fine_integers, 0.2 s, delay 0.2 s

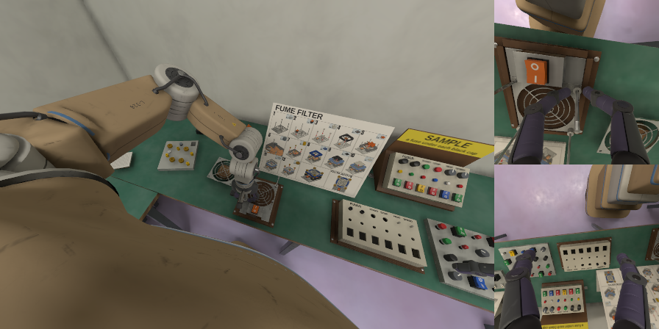R 271 -365 312, 0 0 -100, 0 100 0, 126, tips 0 -74 146, 0 74 147. L 308 165 30, 0 0 -100, -33 95 0, 18, tips 0 18 145, 0 -17 146. Base. Head 28 55. Camera 80 32 649, 50 27 -82, 47 -88 0
27085,-36492,31191,-7,31404,67,12610,0,-7441,14611,0,7367,14673,30811,16455,3011,-5180,30980,-20,1806,0,1790,14525,0,-1676,14601,0,0,0,4903,9595

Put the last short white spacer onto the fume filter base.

27096,-36487,31190,-9,31406,63,12610,0,-7436,14613,0,7360,14675,30841,16515,4501,-5183,30977,-23,2130,0,1892,14625,0,-1810,14599,2,2,0,4895,9587
